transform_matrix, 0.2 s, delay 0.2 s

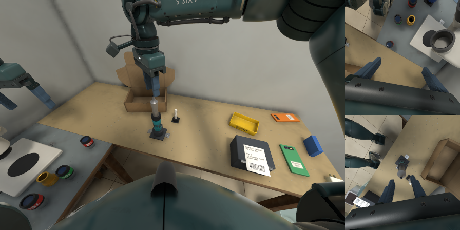R 454 49 258, -1 1 -100, 84 54 0, 42. L 408 431 243, 0 0 -100, 0 100 0, 110. Base. Head -3 46. Camera 110 -4 480, 70 -3 -72, -5 -100 0
right matrix: -0.540 0.842 -0.007 0.454 0.842 0.540 0.006 0.049 0.009 -0.003 -1.000 0.258; gripper: 0.042
left matrix: -1.000 0.000 0.000 0.408 0.000 1.000 0.001 0.431 0.000 0.001 -1.000 0.243; gripper: 0.110
base: 0.000 0.000 0.000
head: -0.049 0.798

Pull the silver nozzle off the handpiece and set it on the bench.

right matrix: -0.540 0.841 -0.006 0.453 0.841 0.540 0.005 0.048 0.008 -0.003 -1.000 0.252
